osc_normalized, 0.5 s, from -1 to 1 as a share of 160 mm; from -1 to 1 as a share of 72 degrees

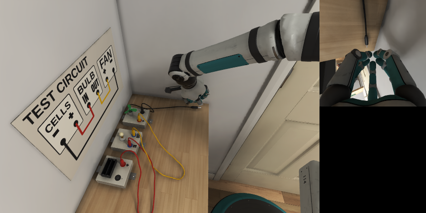R 573 -237 937, -20 -49 -85, -48 -70 52, 16, tips 0 -16 147, 15 -5 147, 10 13 147, -9 13 147, -15 -5 147. Camera 464 326 1452, 33 -61 -72, -88 -47 -1

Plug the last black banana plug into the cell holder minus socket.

[-0.027, -0.022, -0.183, -0.017, 0.006, -0.036, 0.80, 0.000, 0.000, 0.000, 0.000, 0.000, 0.000, 0.000, 0.000, 0.000, 0.000, 0.000, 0.000, 0.000, 0.000, 0.000]
